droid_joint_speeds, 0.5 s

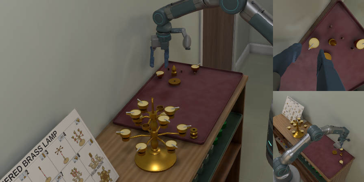R joints 31 49 68 1 62 -126, 621 -353 938, 1 1 -100, -100 -7 -1, 51. Torso joints 165. Base. Camera 515 1593 1961, 11 -85 -51, -99 -9 -6

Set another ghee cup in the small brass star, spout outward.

[0.02, 0.06, -0.04, -0.01, -0.01, -0.05, 0.44, 0.000, 0.000, 0.000, 0.000]
